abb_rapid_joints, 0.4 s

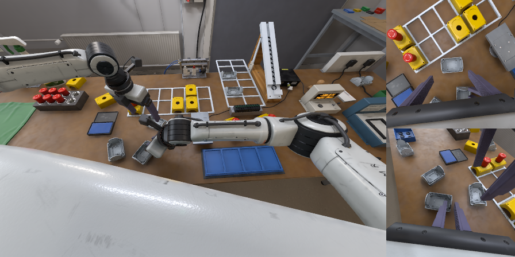R joints 68 -2 -98 97 47 -54 35, 338 234 62, 16 58 -80, 96 -28 0, 22. L joints 84 67 -92 117 80 -78 42, 434 292 115, 14 -3 -99, -16 -99 1, 110. Torso joints 371. Base. Head 13 57. Camera 138 15 547, 53 12 -84, 22 -98 0
T_ROB_R: MoveAbsJ [67.9,-1.6,-98.0,97.3,47.2,-53.7,34.6], vmax, fine, tool0;
T_ROB_R: g_MoveTo 21.7;
T_ROB_L: MoveAbsJ [84.3,66.5,-92.0,116.5,79.6,-77.8,42.3], vmax, fine, tool0;
T_ROB_L: g_MoveTo 110.0;
Set_torso [371.5];
Set_base [0.0,0.0,0.0];
Set_head [12.5,57.3];

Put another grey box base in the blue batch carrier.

T_ROB_R: MoveAbsJ [67.8,-1.8,-98.0,97.1,47.1,-53.6,34.5], vmax, fine, tool0;
T_ROB_L: MoveAbsJ [77.2,63.5,-94.6,113.9,70.3,-68.8,42.8], vmax, fine, tool0;
